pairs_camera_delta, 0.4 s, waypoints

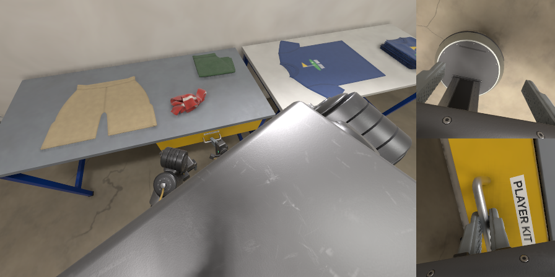R 26 12 959, -51 -54 67, -9 -74 -66, 12. L -111 170 675, 0 48 87, 79 -53 29, 110. Base. Head -37 61. Camera 1545, 0 -48 -87

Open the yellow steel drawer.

R: position x=+3 y=+9 z=-5 rotation rx=-0.1 ry=+0.0 rz=+0.0 grip=-12 | L: position x=+0 y=+0 z=+0
